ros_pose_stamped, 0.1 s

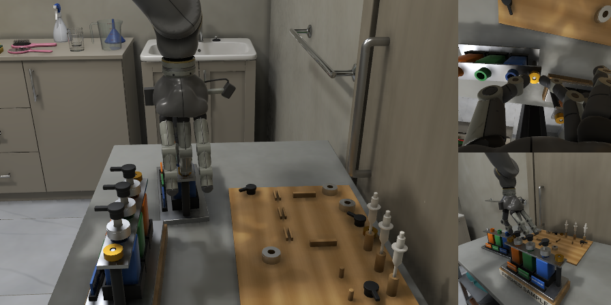R 479 252 135, 1 0 -100, 39 -92 0, 17, tips 0 -21 175, 30 114 165, 0 19 177, -30 113 166. Camera 748 -539 537, -20 89 -42, 98 22 0
pose: {position: {x: 0.4786, y: 0.2517, z: 0.1352}, orientation: {x: -0.980, y: -0.197, z: -0.003, w: 0.001}}
gripper: {position: 0.0168}
thumb: {thumb_x: 0.0000, thumb_y: -0.0211, thumb_z: 0.1747}
index: {index_x: 0.0303, index_y: 0.1143, index_z: 0.1654}
middle: {middle_x: 0.0000, middle_y: 0.0189, middle_z: 0.1773}
ring: {ring_x: -0.0303, ring_y: 0.1134, ring_z: 0.1655}

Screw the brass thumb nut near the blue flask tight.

pose: {position: {x: 0.4785, y: 0.2518, z: 0.1311}, orientation: {x: -0.997, y: -0.076, z: 0.006, w: 0.000}}
gripper: {position: 0.0016}
thumb: {thumb_x: 0.0000, thumb_y: -0.0178, thumb_z: 0.1747}
index: {index_x: 0.0303, index_y: 0.1139, index_z: 0.1656}
middle: {middle_x: 0.0000, middle_y: 0.0133, middle_z: 0.1760}
ring: {ring_x: -0.0303, ring_y: 0.1135, ring_z: 0.1655}
